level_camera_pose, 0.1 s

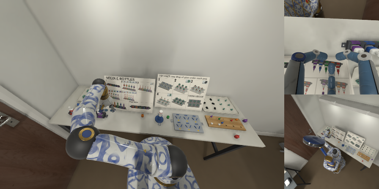R -249 610 413, -1 100 -1, -83 -1 56, 24, tips 0 -20 133, 17 10 132, -17 10 133. Base. Camera 1507, 0 73 69, 100 0 0
R438653353499600499417499556024t500500500i500500500m500500500 B500500500

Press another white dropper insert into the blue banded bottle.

R451651351500600499417501556024m501500500
